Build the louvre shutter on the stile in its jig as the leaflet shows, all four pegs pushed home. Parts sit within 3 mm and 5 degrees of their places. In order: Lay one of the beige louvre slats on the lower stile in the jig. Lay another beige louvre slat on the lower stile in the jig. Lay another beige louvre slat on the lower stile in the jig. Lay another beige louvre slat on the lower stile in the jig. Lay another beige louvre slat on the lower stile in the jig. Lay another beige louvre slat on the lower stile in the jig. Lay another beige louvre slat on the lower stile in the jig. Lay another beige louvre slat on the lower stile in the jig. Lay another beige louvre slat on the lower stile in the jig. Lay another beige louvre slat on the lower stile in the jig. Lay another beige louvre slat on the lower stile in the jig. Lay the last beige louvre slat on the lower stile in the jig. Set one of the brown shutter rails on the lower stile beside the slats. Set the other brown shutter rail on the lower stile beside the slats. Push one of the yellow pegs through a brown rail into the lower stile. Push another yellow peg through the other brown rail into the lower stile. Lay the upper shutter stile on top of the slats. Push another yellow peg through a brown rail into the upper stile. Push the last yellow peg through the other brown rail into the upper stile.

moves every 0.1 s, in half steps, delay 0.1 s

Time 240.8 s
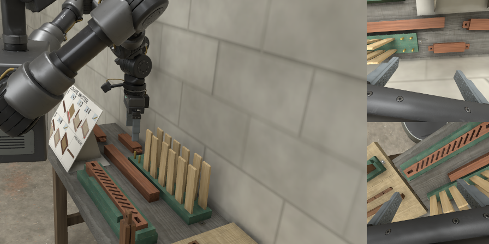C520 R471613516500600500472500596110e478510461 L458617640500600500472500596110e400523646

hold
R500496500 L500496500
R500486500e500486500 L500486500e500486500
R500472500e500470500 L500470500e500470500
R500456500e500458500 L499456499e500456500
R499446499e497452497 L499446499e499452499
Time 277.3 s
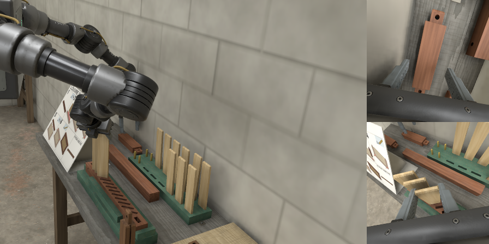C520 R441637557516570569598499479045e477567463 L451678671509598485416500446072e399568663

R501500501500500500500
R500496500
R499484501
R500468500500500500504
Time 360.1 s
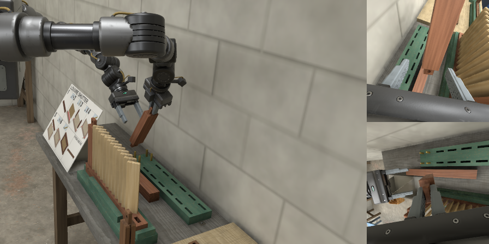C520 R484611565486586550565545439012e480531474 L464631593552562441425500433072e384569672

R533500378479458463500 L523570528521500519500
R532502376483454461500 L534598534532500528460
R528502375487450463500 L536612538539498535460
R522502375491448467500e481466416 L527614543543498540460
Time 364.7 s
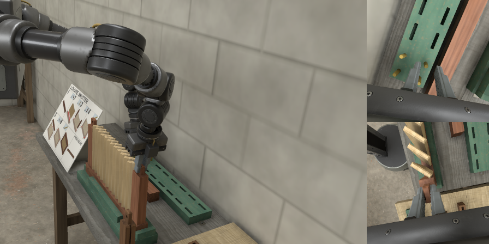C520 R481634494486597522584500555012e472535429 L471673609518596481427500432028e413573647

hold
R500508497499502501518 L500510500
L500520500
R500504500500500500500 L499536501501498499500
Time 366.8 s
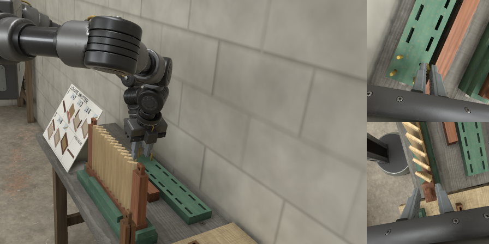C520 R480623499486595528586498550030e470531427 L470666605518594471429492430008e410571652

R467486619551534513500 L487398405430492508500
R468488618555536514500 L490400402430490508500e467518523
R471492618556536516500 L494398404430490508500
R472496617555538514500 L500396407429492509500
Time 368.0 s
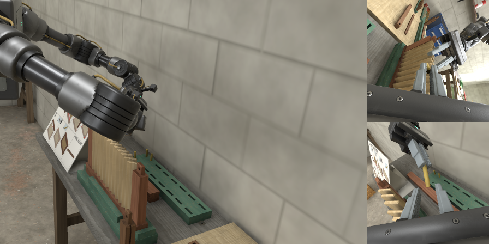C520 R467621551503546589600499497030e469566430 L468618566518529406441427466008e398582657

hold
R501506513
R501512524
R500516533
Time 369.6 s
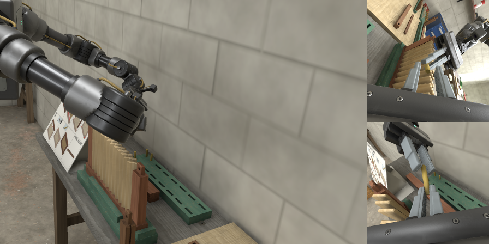C520 R467624558503546589600499497008e471569437 L468618565518528406441427466028e398582657

R495508477 L501490524
R478500471 L500488533
R456488470 L499496540503498500500
R424478472503500503500e485502470 L497522547514498500500
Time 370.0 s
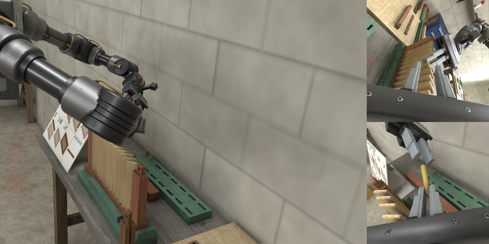C520 R466625554503546589600499497008e469570433 L468617569518528406441427466028e396580659

R399476477507498507500e482514473 L494552555527496502500
R384486485514498515500 L492576565538494503500
R381500494521498522500 L492590573548494504500
R384518502522504526500 L493598580556494505500
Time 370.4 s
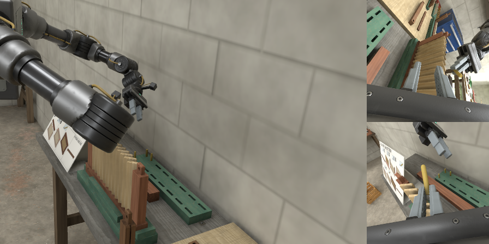C520 R448621550500542591600504498008e466573428 L468625580521542412443432454028e395576663

R392536508520510525500 L493596580561492503500
R402556513513518523500e423622517 L492594585564490503500
R413572519508526523500e409628528 L492592587564492503500
R427586525496536523500e393630541 L493590589561492503500
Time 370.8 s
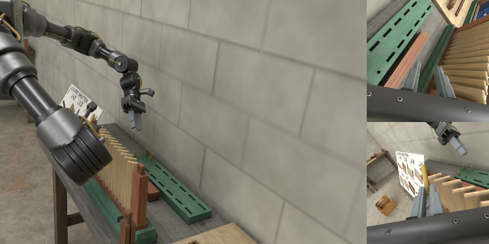C520 R427627551500530595598521494008e453594428 L466644596523573436448454428028e396571664

R441598525487544521500e375628548 L493590586558492503500
R453604525475548520500 L495588576554492504500
R460612524467550523500 L497586564548494504500
R468610522460550524500 L497568538535496503500
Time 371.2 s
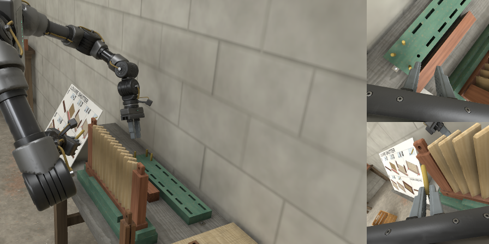C520 R414645556520538590588534466008e431618437 L465662613524593471452485413028e400571661

R475608520455550526500 L498548518523496501500
R481604521454546524500e379554611 L500526506
R485598522457540524500
R495574521467528517500
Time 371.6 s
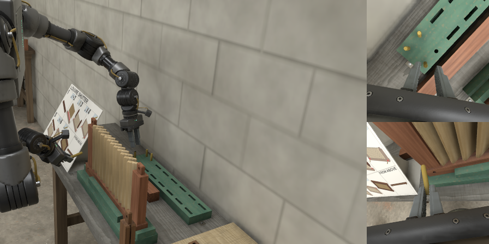C520 R409667560537565566565532432008e404633455 L465673618523597488455500411028e404575656

R505548517480516511500
R508522509
R504508502499502501500
hold
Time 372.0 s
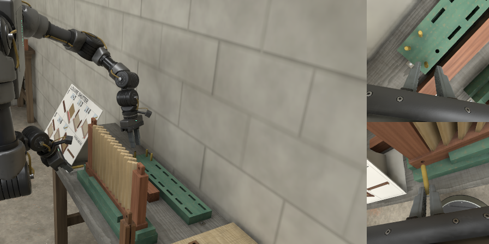C520 R408678563539577550553526419008e397635467 L465673619523597488455500411028e404575656

hold
hold
R504506507
R510514513
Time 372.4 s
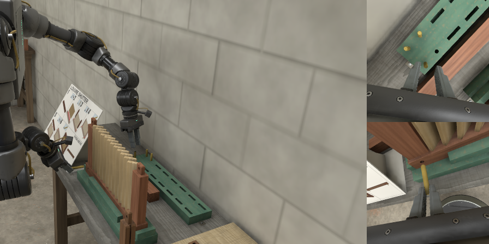C520 R408678563539577550553526419008e397635467 L465673619523597488455500411028e404575656

R512518516
R511516514
R508510512
R504506507
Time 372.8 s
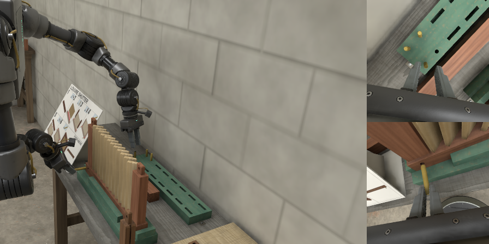C520 R410681566539577550553526419008e398635468 L465673618523597488455500411028e404575656

R503506506
R504508507
R505508506
R504506504
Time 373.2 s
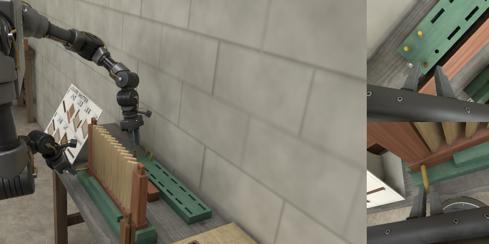C520 R411682567539577550553526419008e398635469 L465673619523597488455500411028e404575656

R504502504
R506498503
R508498506
R508498506 L500500500
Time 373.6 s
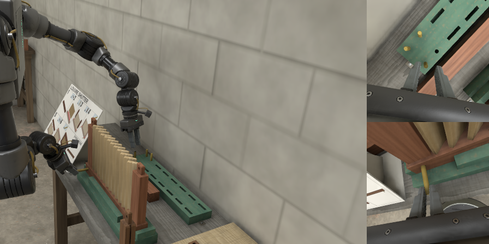C520 R412683568539577550553526419008e398635469 L465673618523597488455500411028e404575656

R506500503
hold
hold
hold
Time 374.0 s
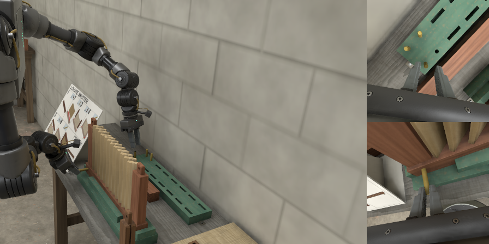C520 R413683569539577550553526419008e399635469 L465673619523597488455500411028e404575656

hold
hold
R499500499
hold
hold
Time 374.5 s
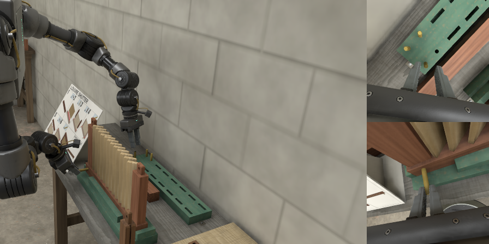C520 R413683569539577550553526419008e399635469 L465673619523597488455500411028e404575656

hold
R507500504
R517500509
R526500516
R528500518
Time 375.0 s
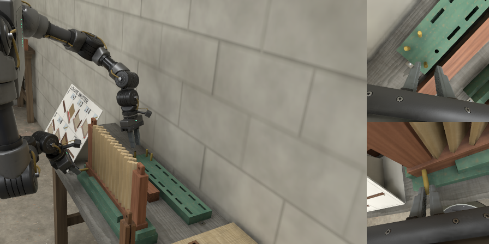C520 R415683569539577550553526419008e400635470 L465673618523597488455500411028e404575656

R528500518
R522500515
R514500509
hold
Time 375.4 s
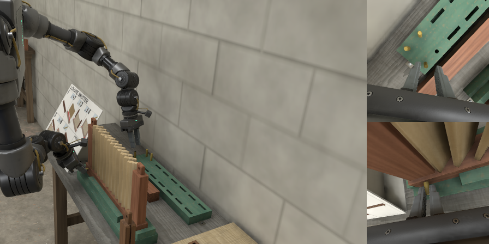C520 R420683573539577550553526419008e402635472 L465673619523597488455500411028e404575656

hold
R504500502501500499500
hold
hold
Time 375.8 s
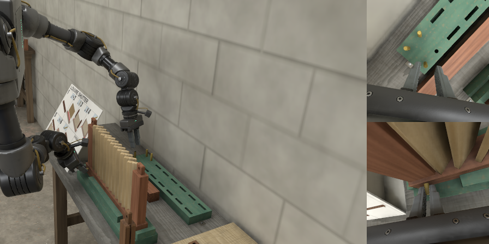C520 R420683573539577550553526419008e402635472 L465673618523597488455500411028e404575656

R504500502501500499516 L500510500
L500522503
L500536503
R500500500 L500544503503500500500
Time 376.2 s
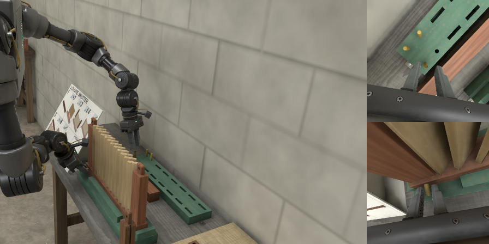C520 R420683573539577550553526419024e402634472 L465675619523597488455500411028e404576655

L499542501
L499530501501500499472
hold
L500506500
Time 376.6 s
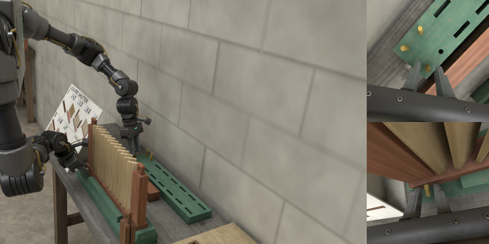C520 R420683573539577550553526419024e402634472 L465682619523597489455501411028e404580652

hold
hold
L500500500
R499500499 L500498500
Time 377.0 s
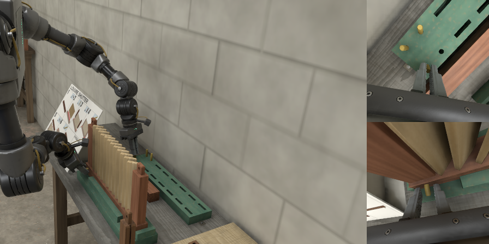C520 R420683573539577550553526419024e402634472 L465683619523597489455501411008e404581652

R487500493 L500484500
R475498482 L500468500
R463494472 L500450500
R460484466501498499504 L500440497497502500500
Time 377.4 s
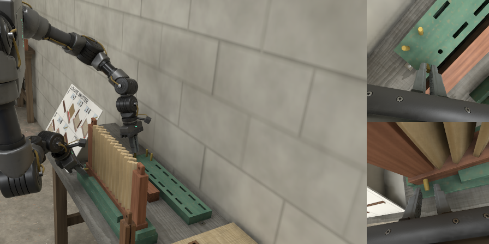C520 R417683571539577550553526419024e401635471 L465679619524597489455501411008e404579653

R470458462506490495500 L498422486492504500500
R486432461513478488500 L495406472484504498500
R503410462520468481500 L492394453480506497500
R512396464526460475500 L485392440477506496500e482452533
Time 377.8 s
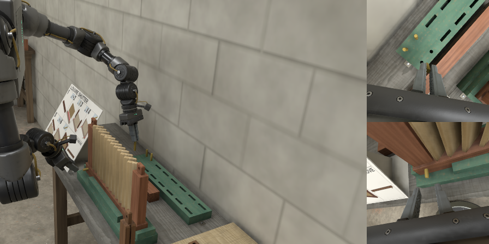C520 R412673564538572559562527426028e403634463 L464663616525595482453495412008e402571659

R519388465529456473500 L481394430475508496500e484454529
R525386468531454468500 L480392426470508495500
R528386474532456467500 L477396426470508495500
R532388478532458467500e608420426 L474398426470508495500
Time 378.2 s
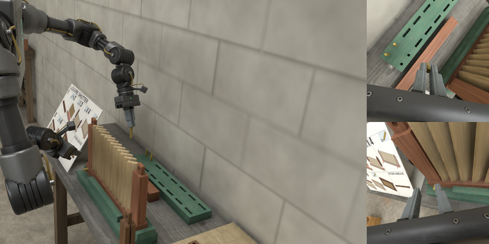C520 R416652557530552580585524453028e419627445 L460642602527590465448483416008e398562665

R537388481532460467500 L473398424470510495500
R544390486529464467500 L470398424470510495500
R554394493531468468500 L470396424470508495500
R564402503531472471500 L470396427472508493500
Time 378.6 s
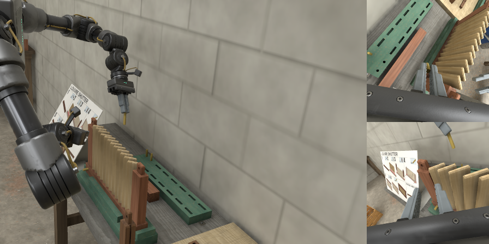C520 R424630553517529594597510480028e438611431 L455621587527580447443469424008e395558669

R574420521529476475500e572426495 L470398430473508495500
R582438535526482478500e563442515 L471402434477506496500
R580444535525486482500 L479422451483504497500
R569446523520490486500 L488448467489504497500
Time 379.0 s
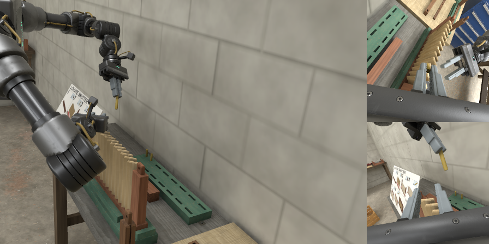C520 R439615558506509599600496495028e452597429 L449601574528570434439460432008e393554671

R548450510516492491500 L494474481
R528460501510496493500
R511476498
hold
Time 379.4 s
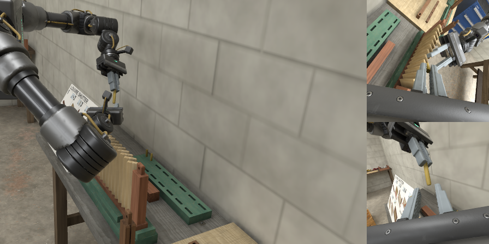C520 R447606560501499600600490499028e457591430 L448597571527567431437458435008e394552670

R500500500
hold
hold
R500500514
R499500528
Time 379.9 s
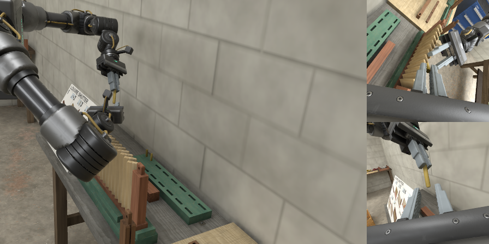C520 R448606559501499600600490499028e457590430 L448597571527567431437458435008e394552670

R500500538
R502500537500502503472
R502500526
hold
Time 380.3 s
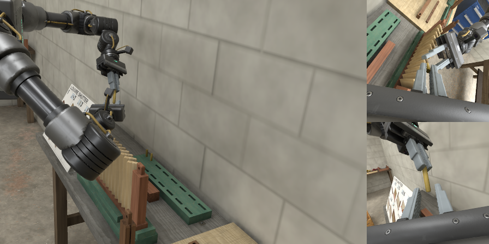C520 R448606566502498600600491498026e459593436 L448597571527567431437458434008e394552670

L499498499
L499498499500500500520
hold
hold
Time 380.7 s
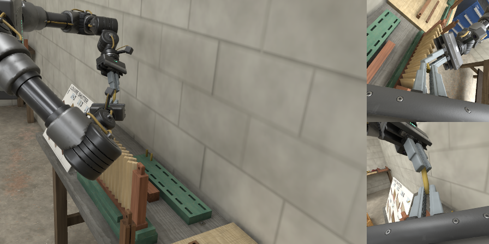C520 R448606567502498600600491498008e459593437 L448597571527567431437458434008e394552670

hold
hold
hold
R500502497 L500498500
R500512489 L500488508
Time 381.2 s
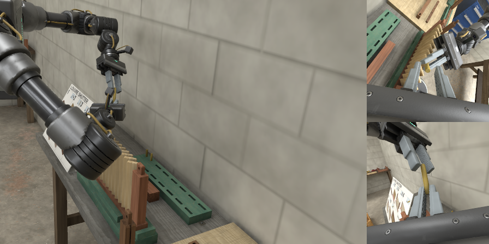C520 R448606567502499600600491498008e459593437 L448597571527567431437458435028e394552670

R502526479499500499500 L499476520501498501500
R497538459496500498500e488494467 L495468532504490504500e481460515
R492544439492500500500 L492472541508478512534
R483532417487502501500 L489498541514466517500
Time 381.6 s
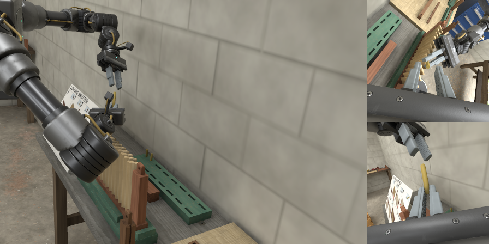C520 R448610563502500600600491498008e457593434 L447593575528568432439458433028e392548672

R475514403486504502500 L486530538518456522500
R478510392483506505500 L488554534519448526500
R485520388481508509500 L489564529519444529500
R495536389480512511500 L494568525517444530500
